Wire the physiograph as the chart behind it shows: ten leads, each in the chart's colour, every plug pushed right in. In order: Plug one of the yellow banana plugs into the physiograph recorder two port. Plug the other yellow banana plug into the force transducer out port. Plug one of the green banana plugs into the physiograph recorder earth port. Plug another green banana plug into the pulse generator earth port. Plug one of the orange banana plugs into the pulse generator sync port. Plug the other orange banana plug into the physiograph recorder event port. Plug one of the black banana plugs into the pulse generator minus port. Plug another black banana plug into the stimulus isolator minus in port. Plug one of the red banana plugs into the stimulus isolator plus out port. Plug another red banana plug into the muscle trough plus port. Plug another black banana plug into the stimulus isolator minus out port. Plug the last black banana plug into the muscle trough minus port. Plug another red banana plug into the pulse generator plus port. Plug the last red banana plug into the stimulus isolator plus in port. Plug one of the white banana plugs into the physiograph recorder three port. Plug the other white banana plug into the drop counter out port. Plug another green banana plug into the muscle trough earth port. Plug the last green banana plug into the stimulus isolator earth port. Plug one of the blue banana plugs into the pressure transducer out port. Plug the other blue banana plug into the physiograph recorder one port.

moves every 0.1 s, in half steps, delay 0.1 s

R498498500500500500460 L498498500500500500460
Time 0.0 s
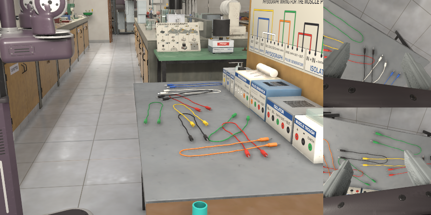C516 R479514576501600499455501589094e422418563 L461525653500600500455500589094e406427648

R502502494502498500460 L492500506500502498460
R511506484506496500460 L481502515498504496460
R516516463508490500470 L461506532496506496470
R519528439508484500500 L440510549496510496500
R514540413508482500500 L421514569496514496500
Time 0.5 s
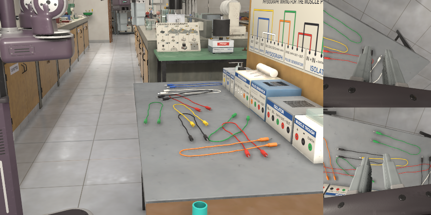C516 R483518567499600506448495585024e427419561 L452527662503600497461504592024e400425651

R505548392508480500500 L406516582496514498500
R495552384508480500500 L402518590496514498500
R485554383506480500500 L404518594498514498500
R487554383504480502500 L409520600498514498500
R497554384504480502500 L413520604498514500500
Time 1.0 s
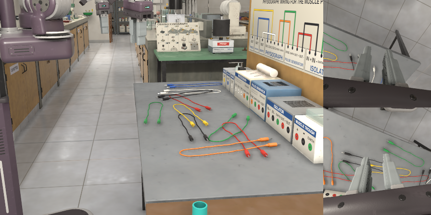C516 R481533536495599514433486573024e439424549 L428532686507599491473510596024e389424660

R505550390504480502500 L409520602498512500500
R504544404504480502500 L402520596498512500500
R501532430502484502500 L394520585500514500500
R500520454500488502500 L385520575498514500500
R499510476 L383520573498514500500
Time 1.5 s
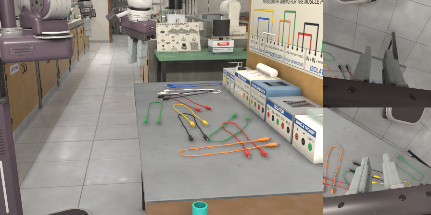C516 R482542518491598518424482563024e449434534 L405537707508599487484514598024e382427674

L384522577498514500500
R498500500 L397520575496514500500
L417516568496514500500
L440512553498512502500
L460508534502508502500
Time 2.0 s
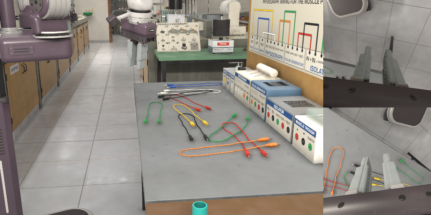C516 R482542517491598516424482562024e449434533 L381542726508598482497518598024e372434689

L477504519502504502500
hold
hold
hold
B503500498
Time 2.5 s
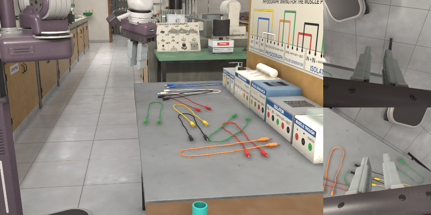C516 R482542517491598516424482562024e449434533 L379542727507598483498518598024e371435691

B511500492
B523499485
B534498477
R510502502 B544497470
B553497464
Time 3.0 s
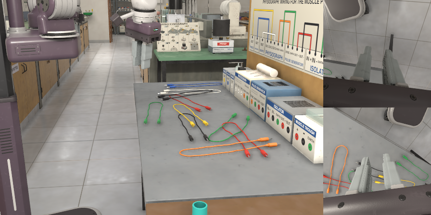C516 R488542515492598517428483567024e458434534 L399542732506598482504517598024e390435696

B560496460
B564496457
B566495455
B568495454
L500498498 B566495456
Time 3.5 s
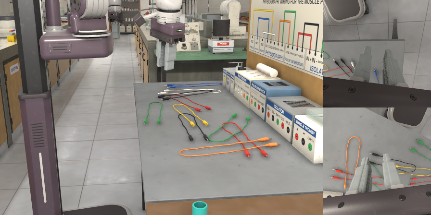C516 R506542510495598518439483578024e478434533 L452542738503598481520518596024e437435704

B561496458
B555496462
B548497467
B538498474
B528499481
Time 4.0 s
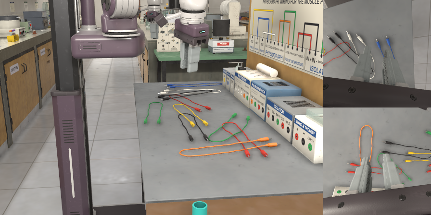C516 R520542503497598519450482585024e495434530 L496542737500598481532518593024e476435705

B516500489
hold
hold
hold
hold
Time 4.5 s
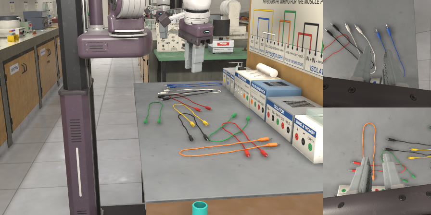C516 R521542502497598519452483586024e497434530 L502542736501598481534517592024e482435705

hold
hold
hold
hold
E501500
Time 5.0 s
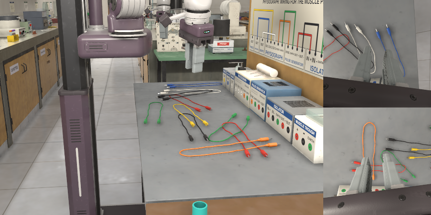C516 R522542502497598519452482586024e498434530 L502542736500598481534518592024e482435705

E514499
E541496
E570494
E586492
E580493
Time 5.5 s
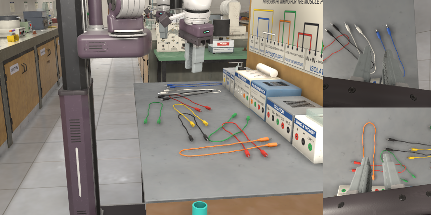C516 R522542502497598519452482586024e498434530 L502542736500598481534517592024e482435705

E554495
hold
hold
hold
hold
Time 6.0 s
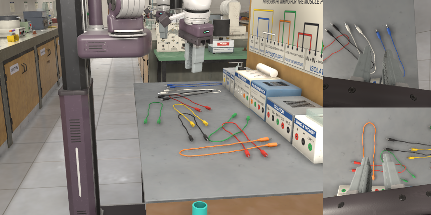C516 R522542502497598519452482586024e498434530 L502542736500598481534517592024e482435705

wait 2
L501502486502504498500
L505508468502508498500
L510516439502512498500
L518522413502518498500
L549530402502522496500
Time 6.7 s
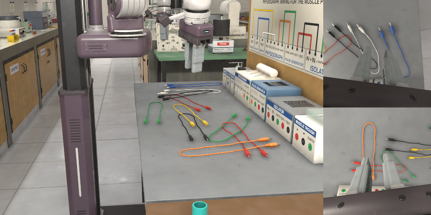C516 R522542503497598518452483586024e498434530 L504545727500599483540516590024e484433699

L581536403502522496500
L591538400502520496500
L588534393502520496500
L577530384500522496500
L565526377501522494500
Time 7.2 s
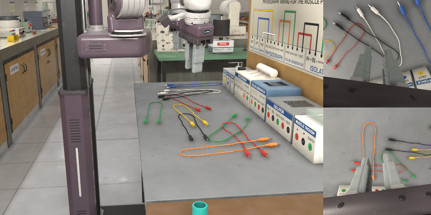C516 R522542502497598518452483586024e498434530 L524554700498599487558512581024e500437687

L556524372501522494500
L546524370499520494500
L534524365498520496500
L523522361498522500500
L509522360498522502500
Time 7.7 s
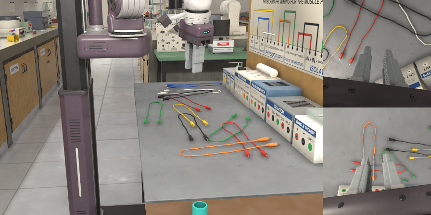C516 R522542502497598518452482586024e498434530 L536561666498599489572509568024e512441667

L495524359500522504500
L481526360502522504500
L472528363502522504500
L462532368502522502500
L464536370502522500500
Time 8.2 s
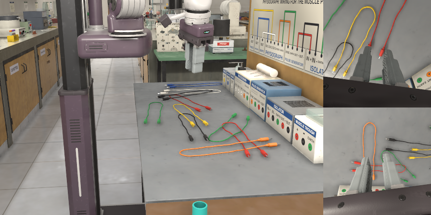C516 R522542502497598519452482586024e498434530 L532569630492600494584510553024e514448639

L480540368498522496500
L498544365495522491500
L510542364491522487500
L510536364489520487500
L498530371489520487500
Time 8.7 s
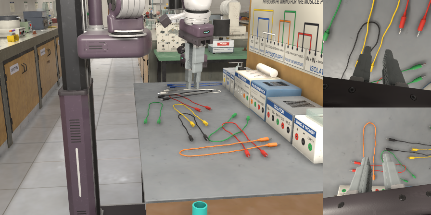C516 R522542502497598519452482586024e498434530 L530580595498600495594504535024e510461616

L484526386491520489500
L481518416493516493500
L485510448496512498500
L490504475
hold
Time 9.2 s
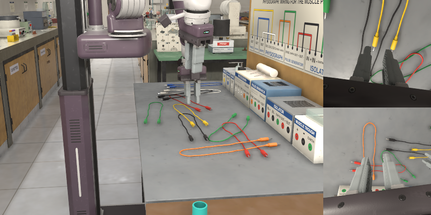C516 R522542502497598519452482586024e497434530 L527586573502600491598500521024e505468605

hold
hold
hold
hold
L498496504
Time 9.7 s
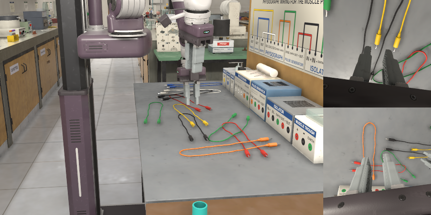C516 R522542502497598519452482586024e497434530 L527586572502599490598500521024e505468605

hold
hold
hold
L500518500500500500493
L500540500500502500500
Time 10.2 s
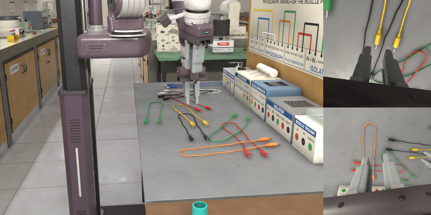C516 R522542502497598519452482586024e498434530 L527587572502599490598500521017e505469605

L500560502
L500566502498502500500
L500562502
L500552502498502500500
L500536502
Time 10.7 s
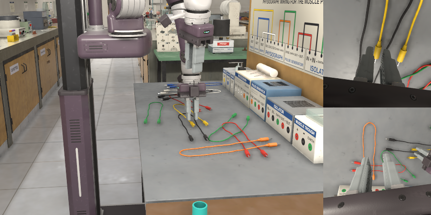C516 R522542502497598519452482586024e497434530 L527603572501599490598500519017e508483603

L500520502
L500508502
L498506502500500498484
L498506502500500500500
hold
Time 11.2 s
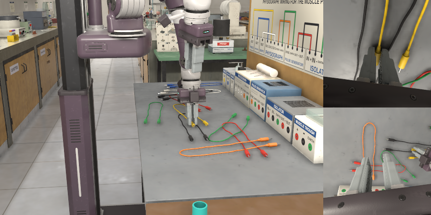C516 R522542502497598519452482586024e498434530 L527605572503599490598499519011e508485602

hold
hold
hold
L499492506
L503476514502498502500
L510446525502492502500
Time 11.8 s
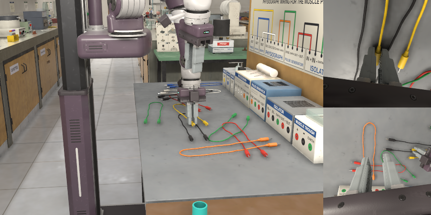C516 R522542502497598519452482586024e497434530 L528603573502599490598500519011e508484603

L515418539502484502500
L521402556502468502500
L526398573502456500500
L534412591504450500500
L540428608504448502500
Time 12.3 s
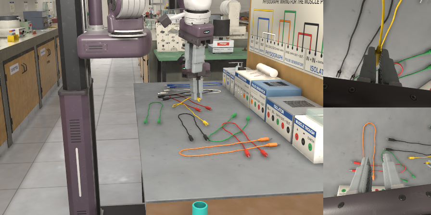C516 R522542502497598519452482586024e498434530 L534580589504600491588501548011e510461616

L546450619504448502500
L547464625504446502500
L547482627506446505500
L549496629506448505500
L549512629504448502500
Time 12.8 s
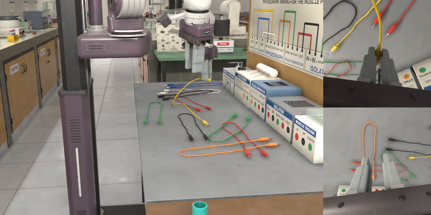C516 R522542502497598519452482586024e498434530 L547572620503600495556502583011e518452636

L549522629504446500500
L549532627504446500500
L549538623504448498500
L554546617502448496500
L557552604503450494500
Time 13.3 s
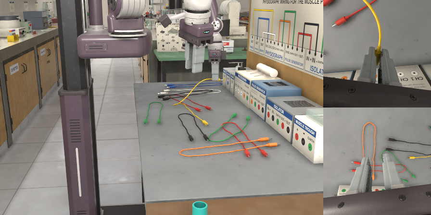C516 R522542502497598519452482586024e497434530 L562583654504600498507501600011e529461656

L559556576503460492500
L554554545503474490500
L540540520503488490500
L525524508501496490500
L510510503
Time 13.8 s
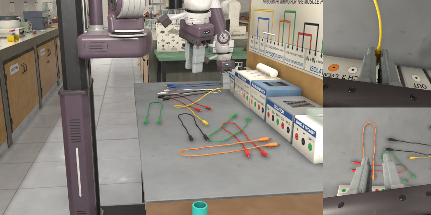C516 R522542502497598519452482586024e497434530 L573594662510599501491500600011e536475662

L502502502
hold
hold
L512512499500498500500
L524522498500498498500
L522516500500498498500
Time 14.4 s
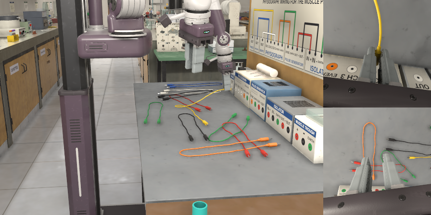C516 R522542502497598519452482586024e497434530 L576597662511599501490500599011e537478662

L514504501
L508498503
L508496503500500498500
L512498503
L518498504
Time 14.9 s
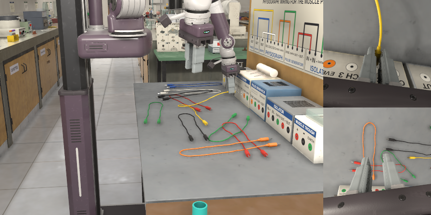C516 R522542502497598519452482586024e497434530 L579597662512599501489500599011e538480662

L526498504
L534500505
L540500506501500492500
L534500505
L528500505
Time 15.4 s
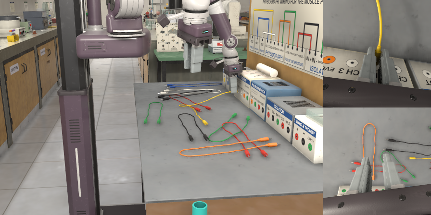C516 R521542502497598519452482586024e497434530 L581597662511599501489500599011e538482662

L530500505
hold
L528500505
L520500504
L514500503
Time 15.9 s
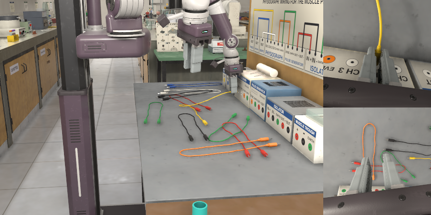C516 R521542502498598519452482586024e498434530 L582597662510599501489500599011e538482662

L512500503
hold
hold
L504500502500500498500
L498498502500500500513
hold
